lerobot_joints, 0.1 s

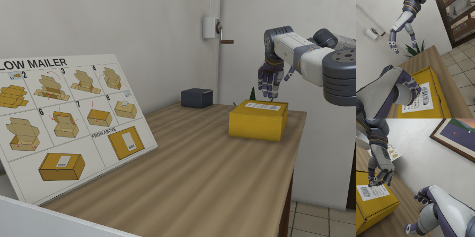R joints 56 66 -55 124 47 -42 37, 565 -190 964, 42 22 -88, 77 42 47, 70, tips 15 4 125, 21 90 126, 4 89 126, -12 90 122, -27 91 108. L joints 69 28 -66 94 84 -63 -16, 551 -13 904, 2 -10 -99, -27 96 -10, 0, tips 13 -45 122, 22 -50 125, 4 -50 125, -12 -51 122, -28 -90 109. Torso joints 612. Base. Camera 415 1091 1079, 40 -89 -24, -91 -41 0
{"right_j1.pos": 55.9, "right_j2.pos": 66.2, "right_j3.pos": -55.2, "right_j4.pos": 123.7, "right_j5.pos": 46.6, "right_j6.pos": -41.8, "right_j7.pos": 37.1, "right_grip.pos": 73, "right_thumb_x.pos": 15.0, "right_thumb_y.pos": 4.4, "right_thumb_z.pos": 124.7, "right_index_x.pos": 21.1, "right_index_y.pos": 89.5, "right_index_z.pos": 125.6, "right_middle_x.pos": 3.8, "right_middle_y.pos": 89.5, "right_middle_z.pos": 125.7, "right_ring_x.pos": -12.2, "right_ring_y.pos": 89.8, "right_ring_z.pos": 121.7, "right_little_x.pos": -27.2, "right_little_y.pos": 91.4, "right_little_z.pos": 108.4, "left_j1.pos": 69.4, "left_j2.pos": 28.3, "left_j3.pos": -65.9, "left_j4.pos": 94.3, "left_j5.pos": 83.8, "left_j6.pos": -63.1, "left_j7.pos": -15.8, "left_grip.pos": 0, "left_thumb_x.pos": 13.4, "left_thumb_y.pos": -45.4, "left_thumb_z.pos": 122.4, "left_index_x.pos": 21.7, "left_index_y.pos": -50.4, "left_index_z.pos": 125.5, "left_middle_x.pos": 3.7, "left_middle_y.pos": -50.0, "left_middle_z.pos": 125.2, "left_ring_x.pos": -12.2, "left_ring_y.pos": -50.7, "left_ring_z.pos": 121.8, "left_little_x.pos": -27.6, "left_little_y.pos": -90.3, "left_little_z.pos": 108.9, "t1.pos": 612.1, "forward.pos": 0.0, "left.pos": 0.0, "turn_left.pos": 0.0}

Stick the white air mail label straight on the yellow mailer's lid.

{"right_j1.pos": 62.3, "right_j2.pos": 67.0, "right_j3.pos": -57.4, "right_j4.pos": 120.1, "right_j5.pos": 63.0, "right_j6.pos": -45.1, "right_j7.pos": 24.8, "right_grip.pos": 73, "right_thumb_x.pos": 14.8, "right_thumb_y.pos": 3.8, "right_thumb_z.pos": 124.8, "right_index_x.pos": 21.1, "right_index_y.pos": 89.6, "right_index_z.pos": 125.6, "right_middle_x.pos": 3.8, "right_middle_y.pos": 89.4, "right_middle_z.pos": 125.7, "right_ring_x.pos": -12.1, "right_ring_y.pos": 90.3, "right_ring_z.pos": 121.3, "right_little_x.pos": -26.9, "right_little_y.pos": 91.2, "right_little_z.pos": 108.8, "left_j1.pos": 68.6, "left_j2.pos": 28.9, "left_j3.pos": -66.2, "left_j4.pos": 96.0, "left_j5.pos": 83.0, "left_j6.pos": -62.6, "left_j7.pos": -14.8, "left_grip.pos": 0, "left_thumb_x.pos": 14.4, "left_thumb_y.pos": -44.4, "left_thumb_z.pos": 122.4, "left_index_x.pos": 21.7, "left_index_y.pos": -48.4, "left_index_z.pos": 124.5, "left_middle_x.pos": 3.7, "left_middle_y.pos": -49.0, "left_middle_z.pos": 125.2, "left_ring_x.pos": -12.3, "left_ring_y.pos": -51.0, "left_ring_z.pos": 121.9, "left_little_x.pos": -27.3, "left_little_y.pos": -90.3, "left_little_z.pos": 109.0, "t1.pos": 612.0, "forward.pos": 0.0, "left.pos": 0.0, "turn_left.pos": 0.0}
